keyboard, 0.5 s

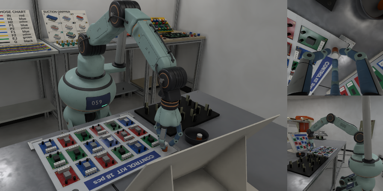R 108 499 710, 0 100 0, 61 0 -80, 27, tips 0 -22 147, 18 10 147, -19 11 146. Base. Camera 528, 2 40 91, 100 -5 0

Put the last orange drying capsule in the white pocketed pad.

> d35 r53 w18 e6
